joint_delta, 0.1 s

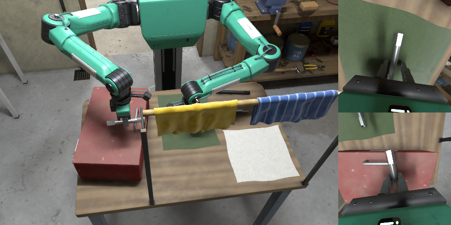R joints 116 39 -114 86 -70 85 -49, 660 -264 197, 1 -1 -100, 100 0 1, 20. L joints 86 18 -93 91 95 -89 -17, 551 6 36, -16 0 -99, -99 0 16, 37. Torso joints 559. Base. Camera 1380 -193 1091, -63 9 -77, 14 99 0

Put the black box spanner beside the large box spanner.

R501500500500500500501494 L513534510543504489502502 B500500500
